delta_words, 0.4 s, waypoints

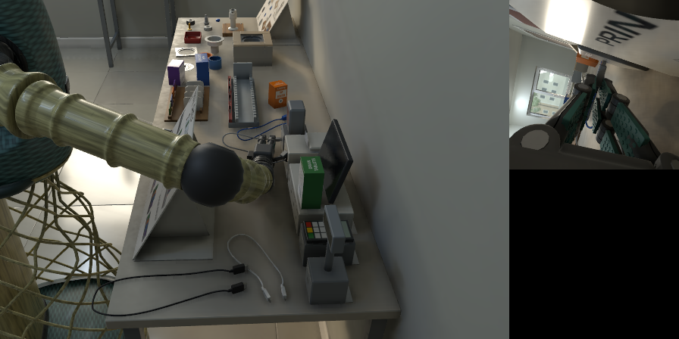R 50 813 1305, 12 8 99, 1 100 -8, 8. Base. Camera 853, 1 58 82, 100 -1 0

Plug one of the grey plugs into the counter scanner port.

R right 12 cw 1 close 2 B500500500
